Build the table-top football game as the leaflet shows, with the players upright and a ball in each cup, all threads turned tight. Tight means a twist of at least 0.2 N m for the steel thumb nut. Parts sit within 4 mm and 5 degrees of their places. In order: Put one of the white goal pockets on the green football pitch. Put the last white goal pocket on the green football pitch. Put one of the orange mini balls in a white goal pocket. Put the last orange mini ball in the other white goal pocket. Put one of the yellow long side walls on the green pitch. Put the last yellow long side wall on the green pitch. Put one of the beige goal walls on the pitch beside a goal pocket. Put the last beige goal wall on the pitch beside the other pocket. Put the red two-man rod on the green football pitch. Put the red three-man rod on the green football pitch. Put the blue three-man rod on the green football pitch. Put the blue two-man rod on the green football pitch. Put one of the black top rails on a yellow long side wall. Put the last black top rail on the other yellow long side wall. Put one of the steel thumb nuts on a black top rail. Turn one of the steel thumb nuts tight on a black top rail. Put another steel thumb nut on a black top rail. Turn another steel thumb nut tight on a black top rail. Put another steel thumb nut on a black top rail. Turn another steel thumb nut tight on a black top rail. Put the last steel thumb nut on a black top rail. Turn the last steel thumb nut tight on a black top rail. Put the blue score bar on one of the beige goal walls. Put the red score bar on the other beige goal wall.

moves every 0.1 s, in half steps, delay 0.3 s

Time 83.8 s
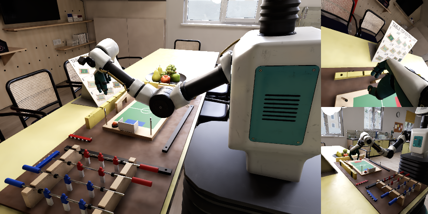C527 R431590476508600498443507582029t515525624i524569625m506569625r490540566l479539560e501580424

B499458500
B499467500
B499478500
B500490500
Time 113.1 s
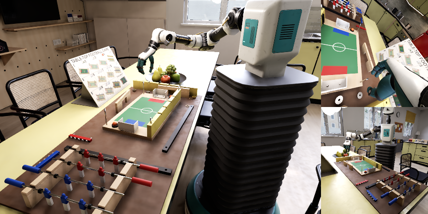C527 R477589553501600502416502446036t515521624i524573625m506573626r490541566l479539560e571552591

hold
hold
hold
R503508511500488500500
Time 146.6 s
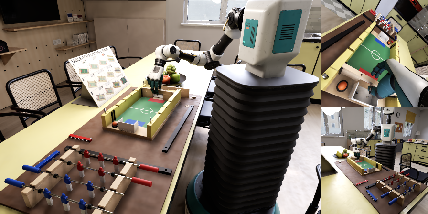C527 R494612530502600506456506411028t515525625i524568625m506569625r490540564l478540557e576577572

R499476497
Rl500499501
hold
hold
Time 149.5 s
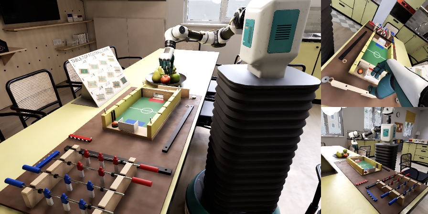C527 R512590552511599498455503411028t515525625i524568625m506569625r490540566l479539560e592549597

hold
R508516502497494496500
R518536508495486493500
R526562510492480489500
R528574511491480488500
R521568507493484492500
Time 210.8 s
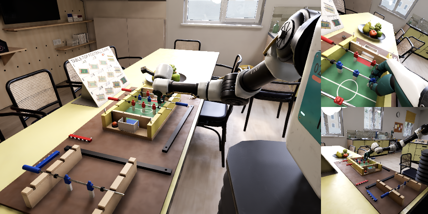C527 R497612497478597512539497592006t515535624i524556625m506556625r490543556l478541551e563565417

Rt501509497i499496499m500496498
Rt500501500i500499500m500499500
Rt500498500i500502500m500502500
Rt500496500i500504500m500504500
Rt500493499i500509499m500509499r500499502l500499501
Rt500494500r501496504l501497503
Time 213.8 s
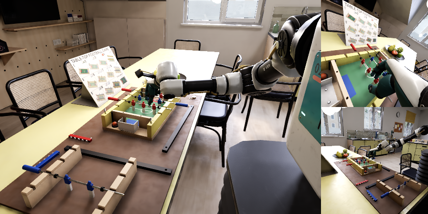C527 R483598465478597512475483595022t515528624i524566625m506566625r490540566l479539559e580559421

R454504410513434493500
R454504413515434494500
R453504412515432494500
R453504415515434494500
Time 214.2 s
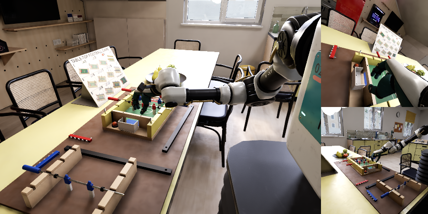C527 R475600448478597511439478576022t515528624i524566625m506566625r490540566l479539559e581567415

R452504417513434493500
R452504418513434493500
R451504416515432494500
R451504416515434494500
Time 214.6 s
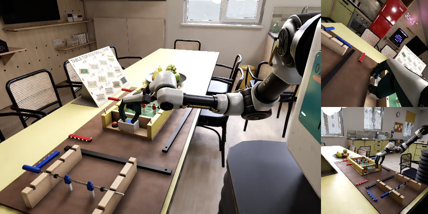C527 R464601428477597510409475532022t515528624i524566625m506566625r490540566l479539559e576576407

R449504415516434493500
R447504414516434493500
R446504411515432494500
R445502410515432494500
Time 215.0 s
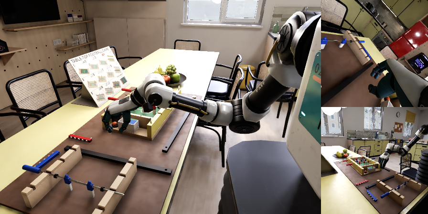C527 R454603411477597509403479486022t515528624i524566625m506566625r490540566l479539559e564583398

R442502406515434494500
R442502402514434496500
R443504400514436496500
R446502404514440496500
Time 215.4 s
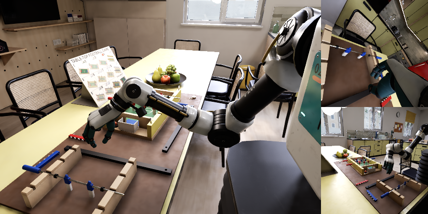C527 R445604396478597509417486447022t515528624i524566625m506566625r490540566l479539559e544585385

R456500418511452497500
R469500440508464498500
R486500467505480498500
hold
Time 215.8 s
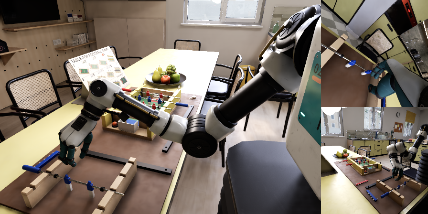C527 R433606376477597508449495414022t515528624i524566625m506566625r490540566l479539559e523580369

hold
hold
hold
R501516498
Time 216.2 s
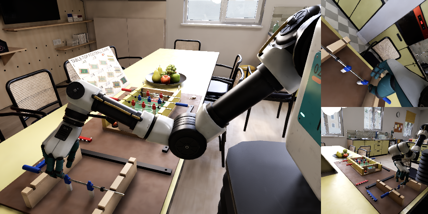C527 R427606366477597508469500405022t515528624i524566625m506566625r490540566l479539559e515576363

R501536498
R503548499
R503542499
R503526499
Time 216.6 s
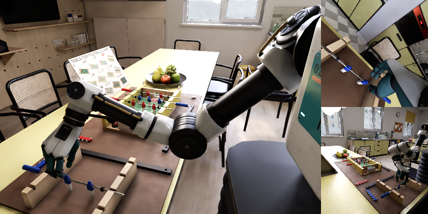C527 R427607366477597508469500405022t515528624i524566625m506566625r490540566l479539559e515576363

hold
hold
Rt500504500i500495500m500495500
hold
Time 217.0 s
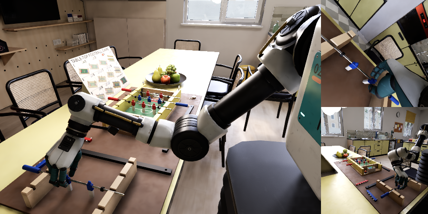C527 R427616366477597508469500405022t515528624i524566625m506566625r490540566l479539559e517577363

Rt500504500i500495500m500495500
Rt500504500i500495500m500495500
Ri500495500m500495500
Rt500504500i500495500m500495500
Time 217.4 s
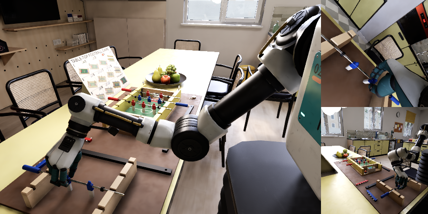C527 R427616366477597508469500405016t515531624i524562625m506562625r490540566l479539559e517577363

Rt500500499i500499500m500499500
Rt501506498i499497499m500497498r500500499l500500499
Rt501513495i498494497m499494496r500500497l500500497
Rt502517495i498492497m499492496l501500497
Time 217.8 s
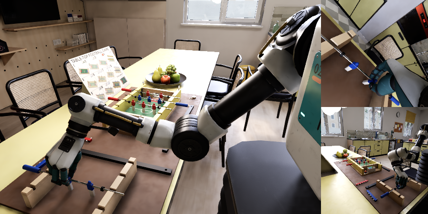C527 R427616366477597508469500405008t515534625i524557626m506558626r490540566l479539559e517577363

R501494498r500500497
R501482498t502515495r500500497l501501498
R502466497i499492497m500492496l501500498
R502458497r500500497l500500498
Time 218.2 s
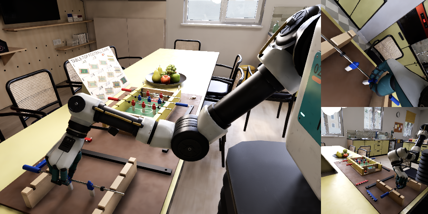C527 R427616366477597508469500405006t515536623i523557625m506557625r490540564l479539557e517577363

R501462498r500500497l500500498
R501476498
R501488498r500501498l500501498
hold
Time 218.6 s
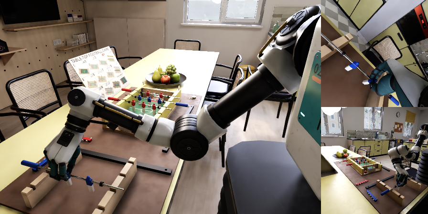C527 R427611366477597508469500405006t515536624i524557625m507557625r490540560l479540554e516577363

hold
R501472498t501514495r499501499l500501499
R501442498
R503410502497504501500
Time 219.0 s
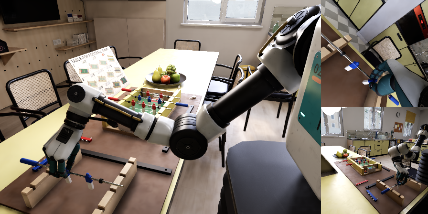C527 R427609366477597508469500405006t515536624i524557625m507557625r490541558l479541552e516576363

R508400511497510498500r500501499
R518422542493530496500
R529458571488550493500
R538490588486564492500
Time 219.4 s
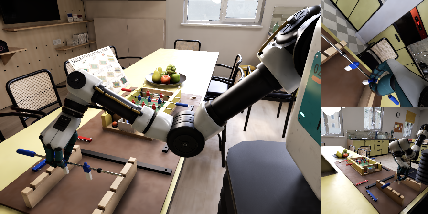C527 R427597366477597507467499406006t515536624i524557625m507557625r490541557l478542551e514575364

R539498586485566494500
R538502580488568493500
R537500573490566494500
R536500570490568492500
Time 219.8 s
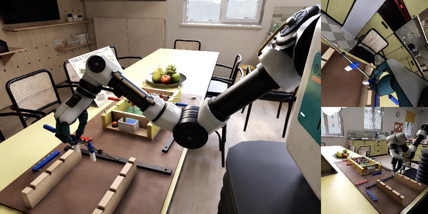C527 R433589381484599506436494423006t515536624i524557625m507557625r490542556l478542551e519576374

R536500568492568493500
R534498567493568492500
R535500565495566493500
R529500555497558494500
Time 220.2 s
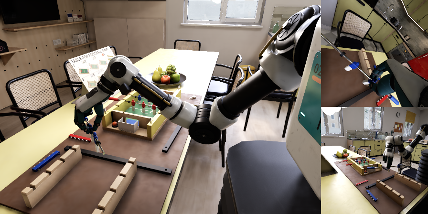C527 R440590395490599504411493456006t515536624i524557625m507557625r490542556l478542551e532580385

R524498543498548495500
R516496529498534495500
R513496521500526496500
R518498530500534496500
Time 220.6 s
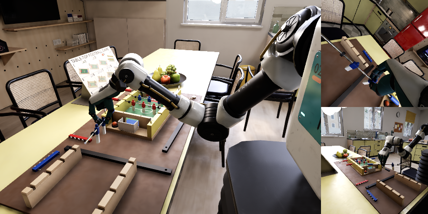C527 R447591409497600503400497504006t515536624i524557625m507557625r490542556l478542551e539581389

R524498543500546496500
R529500555501558494500
R533500560500564491500
R534500562501568489500
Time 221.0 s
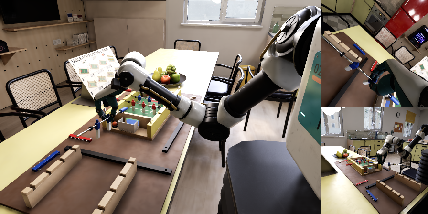C527 R450591416501600502404500528006t515536624i524557625m507557625r490542556l478542551e540581390

R533498564504568489500
R533498564506566490500
R536498563506566490500
R538498567509566489500
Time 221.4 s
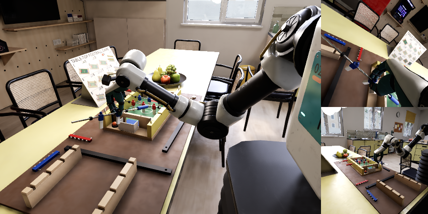C527 R456592427507600500422505562006t515536624i524557625m507557625r490542556l478542551e539580391

R540500568510568487500
R542500569510566487500
R544500570511566488500
R544498573513566489500
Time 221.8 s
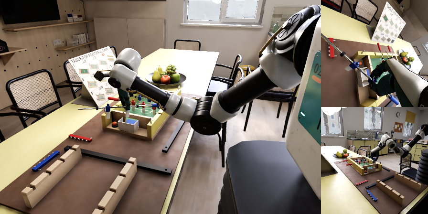C527 R463592441514599499460507591006t515536624i524557625m507557625r490542556l478542551e534577392

R545504571514564487500
R541528562511556488500
R534554546508542490500
R520564525506524494500
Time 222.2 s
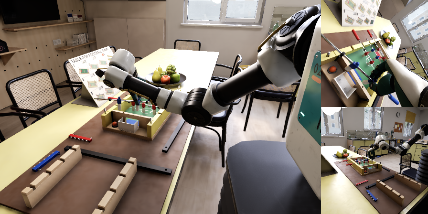C527 R472593455521598498506501600006t515536624i524557625m507557625r490542556l478542551e528571395

R510556508
R502532497
hold
R502496497
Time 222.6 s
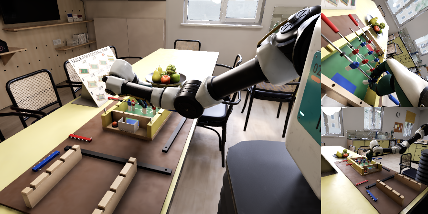C527 R479604466527596496537494593006t515536624i524557625m507557625r490542556l478542551e522565397

hold
hold
R501504498499502502500
R501512498498502503500
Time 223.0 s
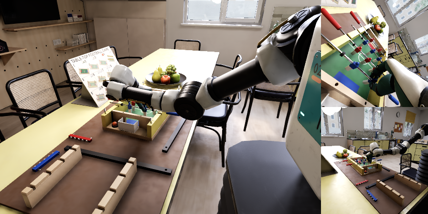C527 R479607466527596496537493593006t515536624i524557625m507557625r490542556l478542551e522566396

R503518499
R503516499
R501508498
R502500497
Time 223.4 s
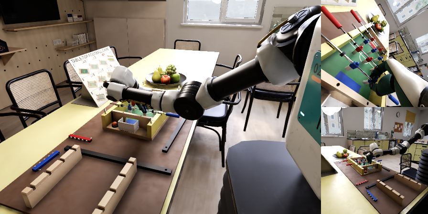C527 R479609466526597495538495593006t515536624i524557625m507557625r490542556l478542551e522566396

hold
hold
hold
Rt501507498i499496499m499496499
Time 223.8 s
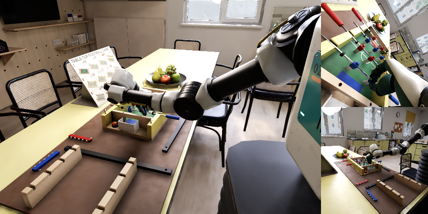C527 R479611466526597495537495593006t515536624i524557625m507557625r490542556l478542551e522566396

Rt500501500i500500501m500499500
Rt500498500i500502500m500502500
Rt500496500i500504500m500504500
Rt500494499i500508499m500508499r500499502l500499501
Rt500494500l500499504
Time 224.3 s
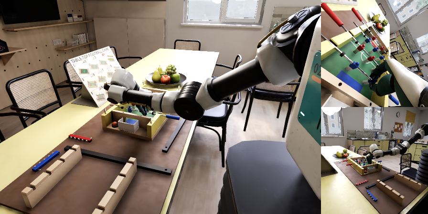C527 R479611466526597495537495593008t515535624i524558626m506558626r490542556l478542551e522566396

Rt500497501i500504500m500504500r500499506l500499503
Rr500499504l501499505
R501486498
R501468498r500500502l501499504
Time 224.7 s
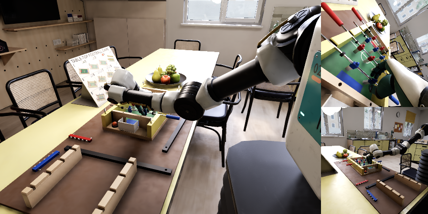C527 R479612466526597495537495593021t515528624i524565625m507565625r490541558l478540554e522566396

R501454498r500500502l500500502
R504450497r500500502
R504462497r500500502l500500501
R502478497r500500502
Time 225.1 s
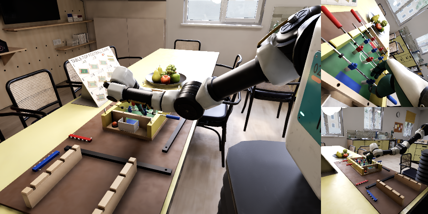C527 R479608466525597495537495593022t515528625i524565626m506566625r490540563l479539558e522566396

hold
hold
hold
R501476494499494502500
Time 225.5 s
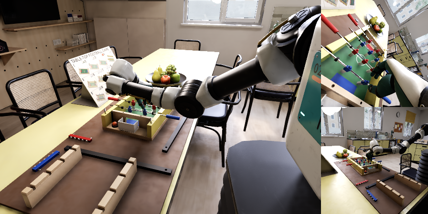C527 R479602466525597495537495593022t515528625i524565626m506566625r490540565l479539560e522565397

R500460488496486503500t500499500
R495468472492466507500
R491490458488448509500i500501500
R490508451488436509500
R488512452489434512500m500501500
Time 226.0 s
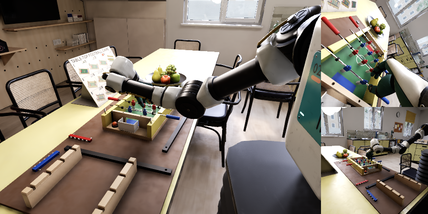C527 R478600465525597495535496594022t515528625i524565626m506566625r490540566l479539560e524566398

R488512452489434512500
R489512453488434509500t500499500
R489512453490434510500
R490512456490434510500i500501500
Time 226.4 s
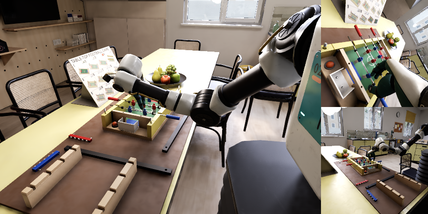C527 R476600457520598497493505600023t515527625i524566626m506566625r490540566l479539560e537574399

R491510458490434510500
R490510460492434510500m500501500
R491510463492438510500
R491508467493446508500
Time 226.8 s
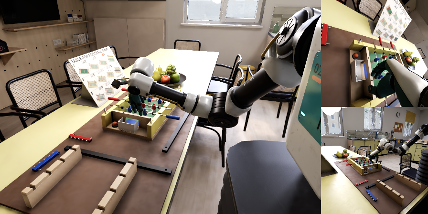C527 R473603447515599498448510585025t515527625i524567626m506567625r490540566l479539560e552577403

R493504476496460507500
R494502483498472503500t500499500
R495504484498472503500
R492506477497460505500i500501500
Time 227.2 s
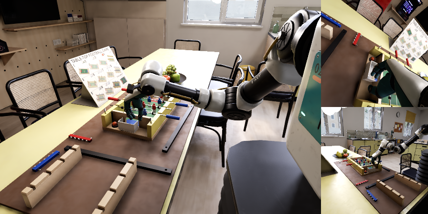C527 R471605440510599498417510554026t515527625i524567626m507568625r490540566l479539560e563574409

R491510467496446507500
R487510461498438508500m500501500
R486510460498434508500
R484510459498432508500t501499500i500501500
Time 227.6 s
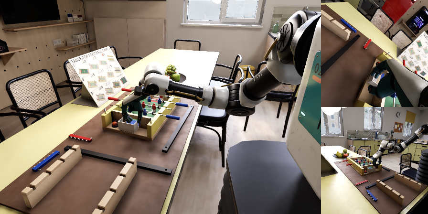C527 R470607437508600499407508537026t514526625i524567626m507568625r490540566l479539560e566572411

R482512458501434507500
R482514454501432507500m500501500
R481512451502432508500
R480512450502432508500t500499500
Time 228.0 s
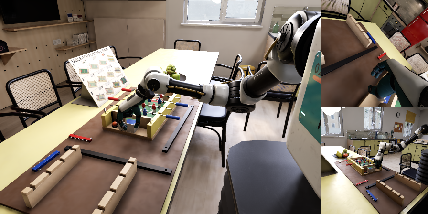C527 R467609430503600500400503494027t514526625i524568626m507569625r490540566l479539560e566570413

R477514446505432507500
R475514443505432507500i500501500m500501500
R473514437507432508500
R475514438508436507500t500499500
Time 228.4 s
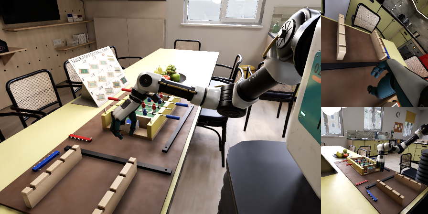C527 R462613419497600501417498444029t515525625i524569626m507569625r490540566l479539560e557573409

R478512444506446506500
R485506457504460505500
R494500478503480502500
R500498491502492501500
